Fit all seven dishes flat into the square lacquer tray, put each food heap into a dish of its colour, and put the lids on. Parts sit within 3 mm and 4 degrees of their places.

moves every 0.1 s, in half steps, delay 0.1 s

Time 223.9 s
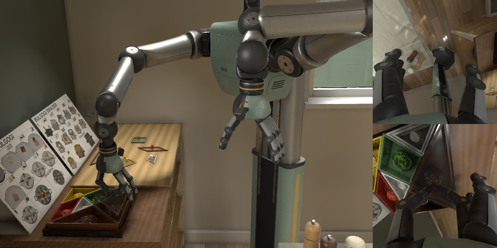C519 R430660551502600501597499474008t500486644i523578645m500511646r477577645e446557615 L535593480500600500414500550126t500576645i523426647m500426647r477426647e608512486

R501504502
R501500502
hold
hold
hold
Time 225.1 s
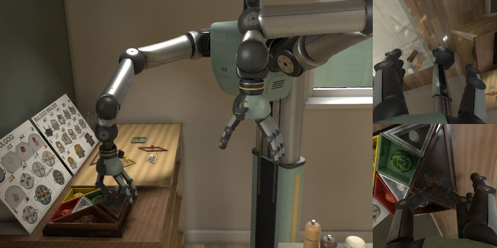C519 R429662551501600501597499474008t500486644i523578645m500511646r477577645e446558615 L535593480500600500414500550126t500576645i523426647m500426647r477426647e608512486

hold
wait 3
R501504502498500494500
R501512502499500490500
R501516502499500490500
R500516500498500492500
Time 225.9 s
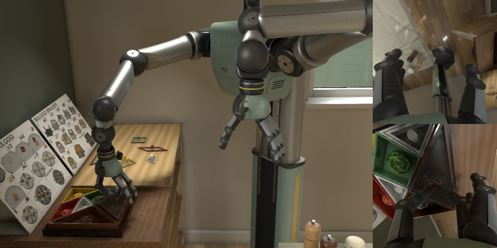C519 R429664551506600500596494474008t500486644i523578645m500511646r477577645e446559614 L535592480500600500414500550126t500576645i523426647m500426647r477426647e608512486

R501512502
R501508504
R501504504
hold
hold
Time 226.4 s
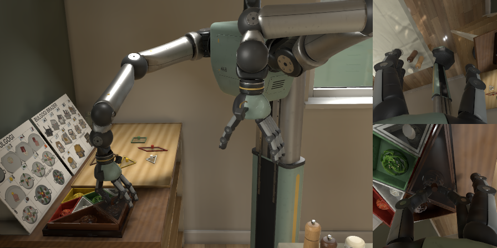C519 R429667551509600499596491474008t500486644i523578645m500511646r477577645e448562613 L535592480500600500414500550126t500576645i523426647m500426647r477426647e608512486

R501500504
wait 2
Rt500508497m500485493
R501498504t500503499m500495498
R501496504t500499500m500501500
R501496504
R501494504t500499500
R501490504m500500499
R501478504t500497500m500502500
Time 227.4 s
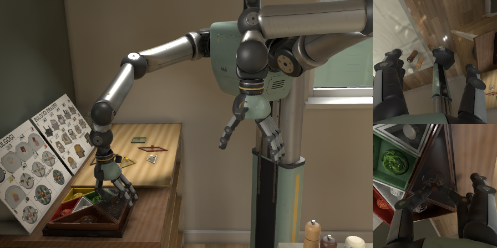C519 R429666551509600499596491474012t500484645i523578645m500513647r477577645e447562613 L535593480500600500414500550126t500576645i523426647m500426647r477426647e608512486

R502464508t500493500i500508496m500508500r500508496
R503450529502498499500t500494500i500514492r500514492
R501444554502496499500i500517489m500505500r500514492
R501458590500492500500i500513491r500513491
R502478619500490500500i500510492r500511492
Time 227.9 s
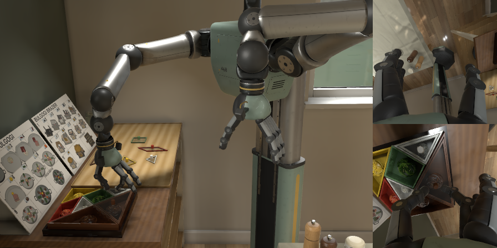C519 R429654562508600500597492478025t500478645i523594635m500521647r477592637e439553628 L536593480500600500414500550126t500576645i523426647m500426647r477426647e608512486

R501492630500490500500i500507495r500509493e460482613
R501498630500488500500r500506495
R503498627502486499500i500503498
R503498627502486499500
R501498628500486500500r500501499
